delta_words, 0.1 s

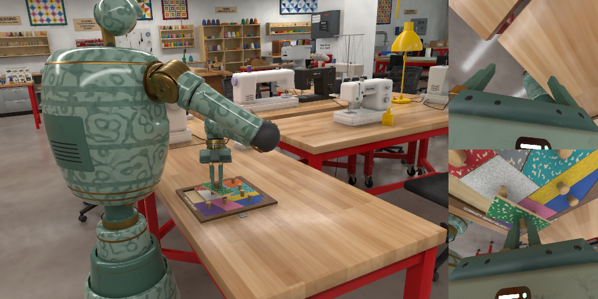R -51 469 1130, -2 92 -40, 100 -1 -7, 16. L -442 412 1686, 0 100 1, 86 1 -51, 110. Base. Camera 547, -1 29 96, 100 5 0

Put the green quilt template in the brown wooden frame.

R left 60 down 1 away 33 cw 9 tipleft 1 close 16 L right 0 B500500500
